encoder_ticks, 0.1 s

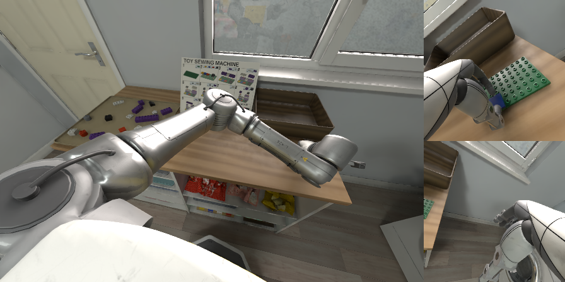R joints 37 125 -38 118 -84 48 -140, 463 -471 248, 0 0 -100, 97 -26 0, 104, tips 9 -10 133, 25 112 135, 7 113 135, -11 113 131. L joints 82 9 -87 95 44 -92 117, 583 -183 25, 1 -4 -100, -99 -16 0, 12, tips 16 -31 122, 18 -71 124, 7 -47 79, -10 -44 71. Torso joints 636. Base. Head 24 48. Camera 126 29 533, 61 27 -74, 41 -91 0
2466,3465,1620,3389,1090,2597,454,104,9,-10,133,25,112,135,7,113,135,-11,113,131,2984,2151,1056,3133,2549,1006,3378,12,16,-31,122,18,-71,124,7,-47,79,-10,-44,71,636,0,0,2048,2320,2594

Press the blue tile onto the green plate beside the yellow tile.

2466,3465,1620,3389,1090,2597,453,104,9,-10,133,25,112,135,7,113,135,-11,113,131,2993,2139,1051,3118,2560,994,3366,6,17,-36,122,19,-66,124,7,-47,80,-10,-44,72,636,0,0,2048,2320,2594
